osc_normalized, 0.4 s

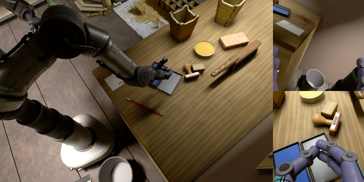R 419 -432 114, 75 -23 -62, -30 -95 -2, 0, tips 0 -4 96, 8 3 97, -8 3 97. L 301 105 155, -19 -96 -19, -94 12 33, 83, tips 0 50 96, 8 -49 97, -8 -49 97. Camera 106 -571 628, 32 33 -89, 57 -82 -10

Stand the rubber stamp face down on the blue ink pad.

[0.110, -0.089, -0.101, -0.026, -0.024, -0.190, 0.11, 0.000, -0.143, 0.003, 0.000, 0.147, 0.003, 0.000, 0.147, 0.004, 0.000, 0.000, 0.000, 0.000, 0.000, 0.000, -1.00, 0.000, 0.000, 0.000, 0.000, 0.000, 0.000, 0.000, 0.000, 0.000]
